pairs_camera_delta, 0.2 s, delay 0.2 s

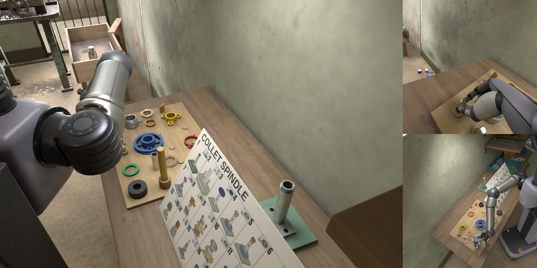R -364 -79 1194, -26 51 82, 76 -41 50, 1, tips 13 29 104, 14 48 105, 5 37 58, -9 34 51. Base. Camera 730, -1 -78 -62

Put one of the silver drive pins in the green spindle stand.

position x=+53 y=-36 z=-50 rotation rx=+0.2 ry=+13.9 rz=+11.1 grip=-1 thumb thumb_x=+2 thumb_y=+11 thumb_z=-4 index index_x=+1 index_y=-12 index_z=-4 middle middle_x=+0 middle_y=+0 middle_z=-3 ring ring_x=+0 ring_y=+1 ring_z=-2 | base forward=+0 left=+0 turn_left=+0.0
